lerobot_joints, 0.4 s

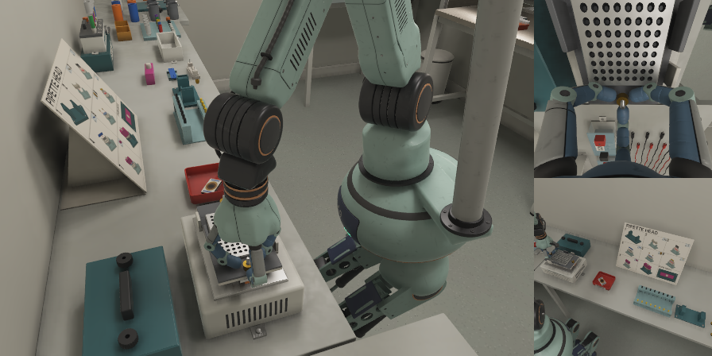R joints -43 14 112 -10 46 -110, 308 292 105, 1 0 -100, -94 35 0, 21, tips 0 -19 132, 16 9 132, -16 9 131. Torso joints 192. Base. Camera 343 715 587, -12 -80 -59, -99 15 0
{"j1.pos": -42.6, "j2.pos": 14.2, "j3.pos": 111.8, "j4.pos": -10.1, "j5.pos": 46.2, "j6.pos": -110.3, "grip.pos": 15, "thumb_x.pos": 0.0, "thumb_y.pos": -19.1, "thumb_z.pos": 131.6, "index_x.pos": 15.7, "index_y.pos": 9.2, "index_z.pos": 131.5, "middle_x.pos": -16.0, "middle_y.pos": 9.2, "middle_z.pos": 131.4, "t1.pos": 191.6, "forward.pos": 0.0, "left.pos": 0.0, "turn_left.pos": 0.0}

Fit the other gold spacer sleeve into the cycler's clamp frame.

{"j1.pos": -42.9, "j2.pos": 13.0, "j3.pos": 111.2, "j4.pos": -9.8, "j5.pos": 48.0, "j6.pos": -110.5, "grip.pos": 16, "thumb_x.pos": 0.0, "thumb_y.pos": -20.0, "thumb_z.pos": 132.6, "index_x.pos": 16.7, "index_y.pos": 9.6, "index_z.pos": 132.1, "middle_x.pos": -16.8, "middle_y.pos": 9.5, "middle_z.pos": 132.0, "t1.pos": 191.6, "forward.pos": 0.0, "left.pos": 0.0, "turn_left.pos": 0.0}
